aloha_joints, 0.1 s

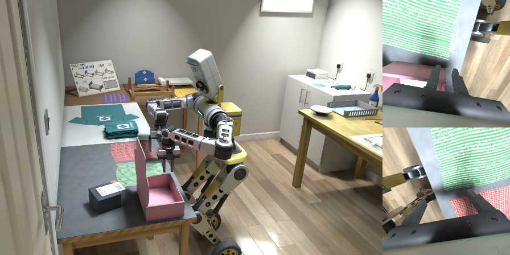R joints 85 7 -80 99 -94 100 5, 362 46 83, 0 0 -100, 100 -6 0, 99. L joints 90 70 -86 119 -88 94 -45, 375 292 83, 0 0 -100, -100 6 0, 29. Torso joints 296. Base. Camera 765 1812 955, -29 -88 -38, -95 30 4
[1.576, 1.221, -1.500, 2.071, -1.530, 1.634, -0.783, 0.26, 1.475, 0.119, -1.403, 1.720, -1.646, 1.740, 0.079, 0.90, 0.296, 0.000, 0.000, 0.000]

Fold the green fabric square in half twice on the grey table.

[1.508, 1.201, -1.532, 2.085, -1.597, 1.562, -0.750, 0.26, 1.426, 0.115, -1.453, 1.710, -1.703, 1.690, 0.069, 0.63, 0.296, 0.000, 0.000, 0.000]
